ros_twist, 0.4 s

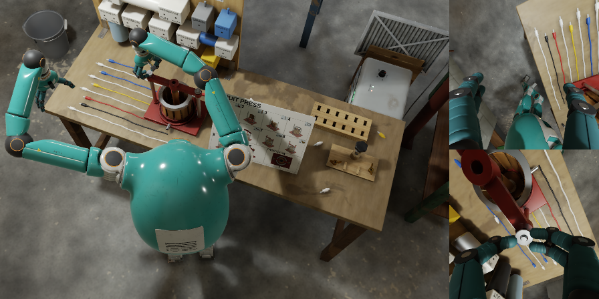R 499 109 257, 2 -4 -100, -57 82 -5, 17, tips 0 -19 130, 12 16 130, -12 15 131. L 361 469 315, 1 0 -100, 64 -77 1, 126, tips 0 75 145, 12 -74 147, -12 -74 147. Base. Camera -621 -98 1771, 44 -5 -90, -7 -100 3

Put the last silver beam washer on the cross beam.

right_twist: {linear: {x: 0.002, y: 0.000, z: -0.039}, angular: {x: 0.00, y: 0.00, z: 0.00}}
right_gripper: {position: 0.002}
right_thumb: {thumb_x: 0.000, thumb_y: 0.000, thumb_z: 0.000}
right_index: {index_x: 0.000, index_y: 0.000, index_z: 0.000}
right_middle: {middle_x: 0.000, middle_y: 0.000, middle_z: 0.000}
left_twist: {linear: {x: 0.000, y: 0.000, z: 0.000}, angular: {x: 0.00, y: 0.00, z: 0.00}}
left_gripper: {position: 0.126}
left_thumb: {thumb_x: 0.000, thumb_y: 0.000, thumb_z: 0.000}
left_index: {index_x: 0.000, index_y: 0.000, index_z: 0.000}
left_middle: {middle_x: 0.000, middle_y: 0.000, middle_z: 0.000}
cmd_vel: {linear: {x: 0.000, y: 0.000}, angular: {z: 0.000}}
